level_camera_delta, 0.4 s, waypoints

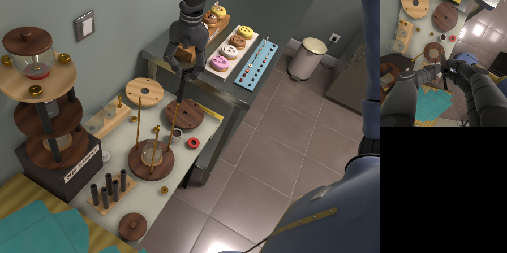R 91 594 695, 7 100 1, 98 -7 -18, 8, tips 0 -16 176, 15 15 178, -15 14 178. Camera 1816, 14 77 62, 98 -18 0

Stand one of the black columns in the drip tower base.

R500646502460501507492t500508497i500494498m500496498
